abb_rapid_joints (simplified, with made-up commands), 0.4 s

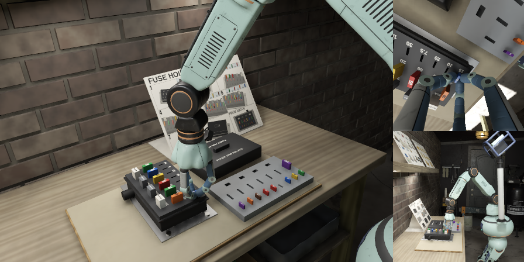R joints -34 34 108 -6 31 -145, 391 274 78, 2 1 -100, -100 -6 -2, 6, tips 0 -12 145, 8 8 144, -7 7 144. Torso joints 306. Base. Camera -175 546 555, 80 -41 -44, -48 -87 -6
MoveAbsJ [-34.1,34.5,108.3,-5.9,31.4,-144.6], v10, fine, tool0;
g_MoveTo 6.4;
Set_thumb [0.0,-12.3,145.0];
Set_index [7.5,7.7,144.1];
Set_middle [-7.3,7.5,144.2];
Set_torso [305.6];
Set_base [0.0,0.0,0.0];

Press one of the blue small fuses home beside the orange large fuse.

MoveAbsJ [-32.0,28.8,112.7,-4.8,32.4,-138.2], v100, fine, tool0;
g_MoveTo 9.0;
Set_thumb [0.0,-13.4,145.8];
Set_index [10.6,7.4,145.0];
Set_middle [-10.4,7.7,145.1];
Set_base [0.0,-0.1,0.0];
